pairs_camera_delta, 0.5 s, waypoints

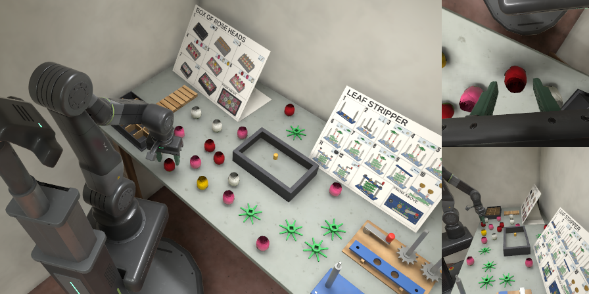R -181 44 1391, 3 57 82, -97 -19 16, 54. Base. Camera 1151, 0 -64 -77

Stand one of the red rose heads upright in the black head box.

position x=+0 y=+7 z=+8 rotation rx=+0.0 ry=+0.0 rz=+0.0 grip=-18 | base forward=+0 left=+0 turn_left=+0.0
